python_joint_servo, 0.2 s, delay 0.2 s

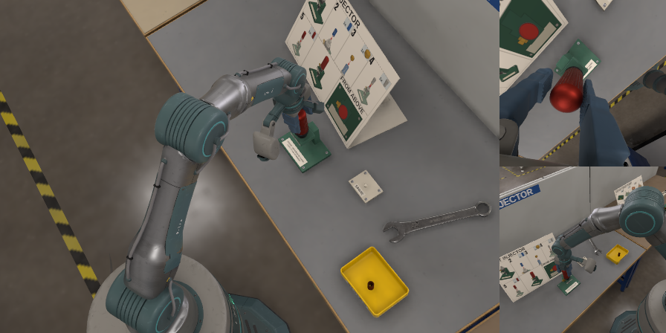R joints -40 41 95 0 44 -89, 485 377 168, 0 0 -100, -78 -62 0, 49. Torso joints 254. Base. Camera 347 -415 1680, -1 43 -90, 94 -31 -16
arm.servo_j([-0.692, 0.719, 1.652, 0.000, 0.765, -1.548])
arm.gripper.move(0.049)
torso.move(0.254)
base.move(0.000, 0.000, 0.000)

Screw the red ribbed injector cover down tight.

arm.servo_j([-0.694, 0.722, 1.645, -0.001, 0.771, -1.502])
arm.gripper.move(0.000)
